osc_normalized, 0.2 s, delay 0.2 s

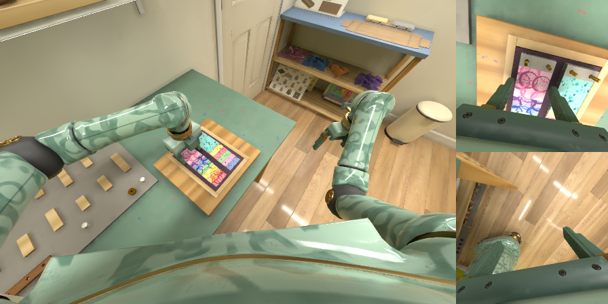R 439 -457 15, 0 0 -100, 0 -100 0, 110. L 433 98 63, 0 0 -100, 71 -71 0, 65. Base. Camera 144 -7 532, 51 -6 -86, -11 -99 0

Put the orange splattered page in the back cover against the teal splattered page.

[0.000, 0.000, 0.000, 0.000, 0.000, 0.000, -1.00, 0.024, 0.136, 0.078, 0.000, 0.000, 0.000, -0.18, 0.000, 0.000, 0.000]
